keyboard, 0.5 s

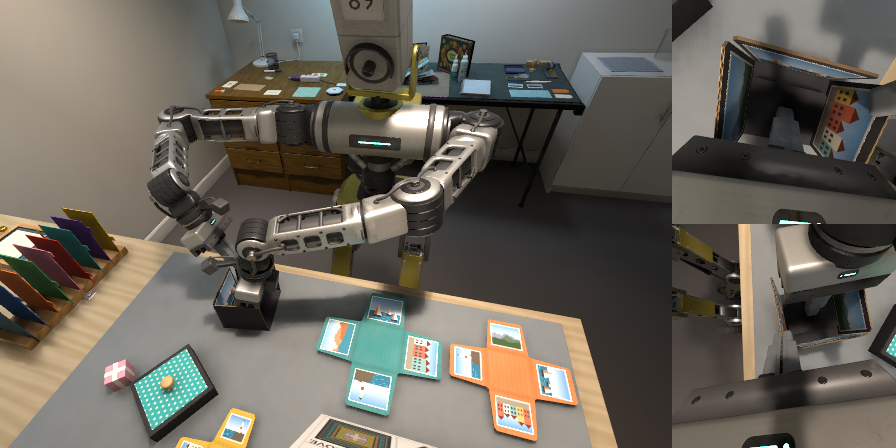R -261 541 478, 44 88 -19, -11 -16 -98, 1. L -220 603 408, -24 97 2, 10 0 99, 0. Base. Camera 634, -5 68 73, 100 7 0

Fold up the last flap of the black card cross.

R> x1 L> d15 r26 s2 l1
